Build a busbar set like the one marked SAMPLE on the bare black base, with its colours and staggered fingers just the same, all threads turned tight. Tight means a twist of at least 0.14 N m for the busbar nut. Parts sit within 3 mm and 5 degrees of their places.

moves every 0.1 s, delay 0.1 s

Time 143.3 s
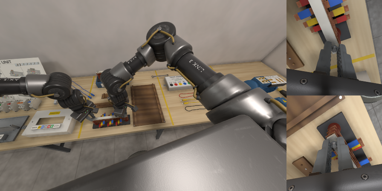C553 R469644317500600500472500404012e516545342 L419644311500600500447500415011e372544287

R500500500500556500500 L500500499500557500500
R500500500500556500500 L500500499500556500500
R500500500500556500500 L500500499500556500500e502493501
R500500499500556500500e500498500 L500500499501556500500
R500500499500556500500 L500500499501557500500
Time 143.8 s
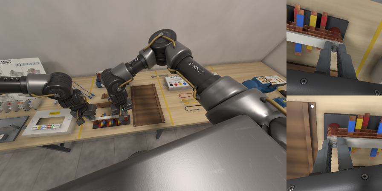C553 R469644318500600500405500468012e518551343 L419645311500600499400500495011e374542287

R500500499500556500500e500499500 L500500500500557500500
R500500499500556500500e500499500 L499500500500556500500
R500500500500552500500e498494499 L499500500500552500500
R500500500500535500500 L499500500500535500500e499500499
R500500500500515500500 L499500500500515500500
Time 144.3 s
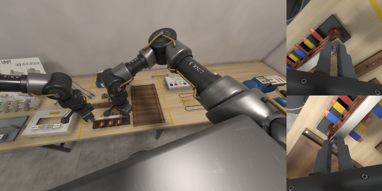C553 R469644318500600500419500558012e517549343 L419645311500600500437500578011e375539288

hold
hold
hold
hold
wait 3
R500501500500509499500 L499500500500508500500
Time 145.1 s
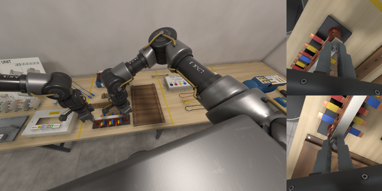C553 R469644318500600500427500568012e517549343 L419644311500600500449500586011e375539288

R500501500500517499500 L499500500500517500500
R500501500500522500500 L499500500500522500500
R500501500500523500500 L499500500500522500500
R500501500500523500500e500501500 L499500500500523500500
R500501500500522500500e497492498 L499500500500523500500e498502499
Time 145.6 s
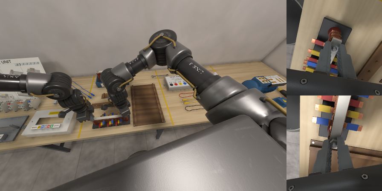C553 R469644318500600500450500587012e518550343 L419644311500600500475501597011e375538288

R500500500500522500500 L499499501500523500500e496507498
R500500500500523500500 L499499501500522500500
R500500500500523500500 L499499500501522500500
R501500501500523500500 L500499500501523500500
R501500501500522500500e502502502 L500499499500523500500
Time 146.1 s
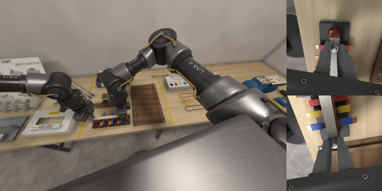C553 R469644317500600500486500599012e517549343 L419644311500600500513500599012e374540288

R501500501500521500500 L500499499500522500500
R501500501500514500500 L500499499500516500500
hold
hold
hold
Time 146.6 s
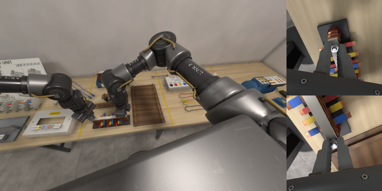C553 R469645317500600500510500600012e518552343 L419645311501600500536500593012e374540288

R501500501500501499510
R501500501500502499500
R501501501500501500500
R501501499500495500500
R500500499500476500500
R500499499500455500500
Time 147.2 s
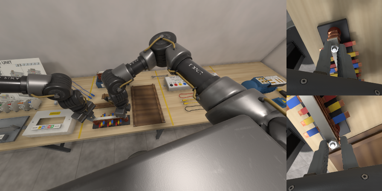C553 R469646318500600500510500600022e518552343 L419645311501600500536500593012e374540288

R500499499500443500500e497487498
R500500499500441500500
R500500499500441500500
R500499500500440500500e496487497
R500499500500440500500
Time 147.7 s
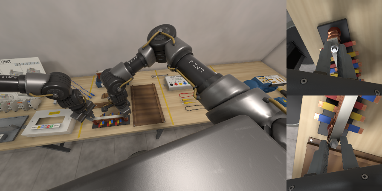C553 R469644318500600500430500571022e516546342 L419644311501600500536500593012e374539287

R500500500500441500500
R500500499500441500500e494487495
R501500500500444501478
R501500500500462501500
R500500500500482500500
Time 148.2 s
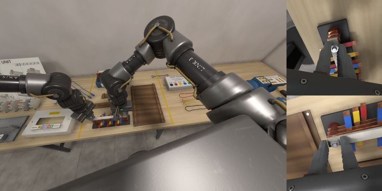C553 R469644318500600500402500479022e514540340 L419644311500600500536500593012e374539288

hold
R501500500500501500500
hold
R501500500500502500500
hold
